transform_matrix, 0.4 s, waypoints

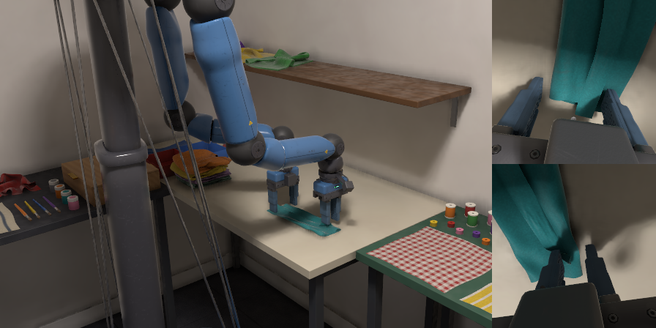R 450 -88 28, 0 0 -100, 97 25 0, 28. L 380 90 15, 0 0 -100, -97 -25 0, 72. Base. Camera -301 -1428 766, 32 88 -34, 93 -36 -5
right matrix: -0.252 0.968 -0.001 0.450 0.968 0.252 0.005 -0.088 0.005 0.000 -1.000 0.028; gripper: 0.028
left matrix: 0.252 -0.968 -0.002 0.380 -0.968 -0.252 -0.002 0.090 0.001 0.003 -1.000 0.015; gripper: 0.072
base: 0.000 0.000 0.000

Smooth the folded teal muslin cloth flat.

right gripper: 0.000
left matrix: 0.252 -0.968 0.000 0.380 -0.968 -0.252 -0.002 0.090 0.002 0.000 -1.000 0.014
